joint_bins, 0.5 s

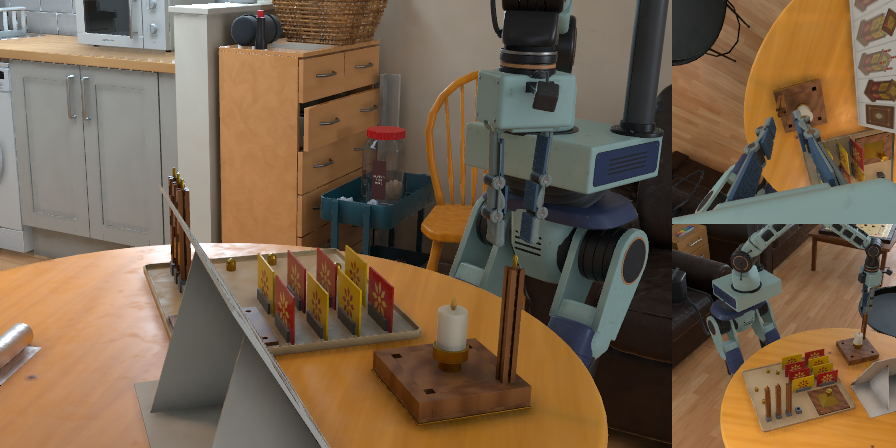R joints -35 39 -1 79 0 61 -34, 507 329 234, 1 0 -100, 93 -38 1, 32. Torso joints 382. Base. Camera 1332 952 535, -63 -72 -29, -76 65 2

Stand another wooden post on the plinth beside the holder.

156 104 119 149 134 131 89 69 128 128 128 128
